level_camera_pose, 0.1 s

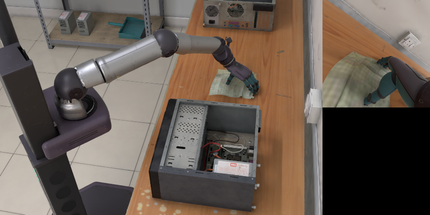R 276 1241 1413, 2 100 2, 93 -1 -37, 96, tips 15 -16 121, 21 109 123, 3 115 123, -13 110 120, -28 104 102. Camera 1252, -5 69 72, 100 7 0
R569810603502600502593499463096t500500500i500500500m500500500r500500500l500500500

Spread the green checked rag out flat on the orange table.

R570811603502600502593499463096t500495496i500504497m501503496r500504498l499507495
